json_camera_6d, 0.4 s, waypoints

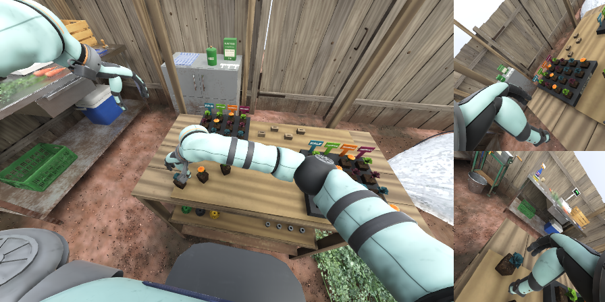R -164 72 527, 1 65 76, -89 -34 30, 63, tips 12 1 105, 18 77 106, 3 77 105. L -264 -146 435, 1 64 77, -42 70 -58, 63, tips 13 -1 104, 18 -77 105, 3 -77 105. Base. Head 10 46. Camera 559, -1 -64 -77
{"right": {"position": [-0.164, 0.072, 0.527], "rotation": [-0.449, 0.686, -0.572, -0.893, -0.336, 0.299], "gripper": 0.063, "thumb": [0.012, 0.001, 0.105], "index": [0.018, 0.077, 0.106], "middle": [0.003, 0.077, 0.105]}, "left": {"position": [-0.264, -0.146, 0.435], "rotation": [0.906, 0.319, -0.278, -0.423, 0.697, -0.579], "gripper": 0.063, "thumb": [0.013, -0.001, 0.104], "index": [0.018, -0.077, 0.105], "middle": [0.003, -0.077, 0.105]}, "base": [0.000, 0.000, 0.000], "head": [0.177, 0.797]}

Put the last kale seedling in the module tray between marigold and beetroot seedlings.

{"right": {"position": [-0.174, 0.078, 0.531], "rotation": [-0.443, 0.687, -0.576, -0.897, -0.335, 0.289], "gripper": 0.063, "thumb": [0.012, 0.001, 0.105], "index": [0.018, 0.077, 0.106], "middle": [0.003, 0.077, 0.106]}, "left": {"position": [-0.264, -0.146, 0.435], "rotation": [0.906, 0.320, -0.277, -0.423, 0.697, -0.579], "gripper": 0.064, "thumb": [0.013, -0.001, 0.104], "index": [0.018, -0.078, 0.105], "middle": [0.003, -0.077, 0.105]}, "base": [0.000, 0.000, 0.000], "head": [0.175, 0.796]}
